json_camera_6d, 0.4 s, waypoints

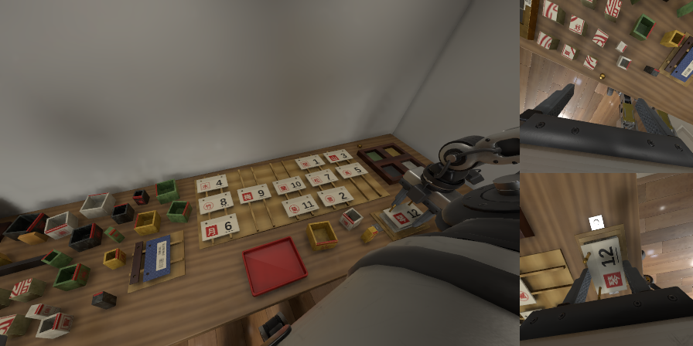R 407 109 513, 0 71 71, 32 67 -67, 57. L -401 248 220, 0 71 71, 86 -37 36, 110. Base. Head -31 45. Camera 485, 0 -71 -71
{"right": {"position": [0.407, 0.109, 0.513], "rotation": [0.947, -0.228, 0.225, 0.320, 0.668, -0.672], "gripper": 0.057}, "left": {"position": [-0.401, 0.248, 0.220], "rotation": [-0.517, -0.606, 0.605, 0.856, -0.366, 0.365], "gripper": 0.110}, "base": [0.000, 0.000, 0.000], "head": [-0.542, 0.787]}

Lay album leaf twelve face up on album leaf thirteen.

{"right": {"position": [0.407, 0.118, 0.523], "rotation": [0.947, -0.229, 0.224, 0.320, 0.669, -0.671], "gripper": 0.071}, "left": {"position": [-0.401, 0.248, 0.220], "rotation": [-0.517, -0.606, 0.604, 0.856, -0.366, 0.365], "gripper": 0.110}, "base": [0.000, 0.000, 0.000], "head": [-0.541, 0.787]}
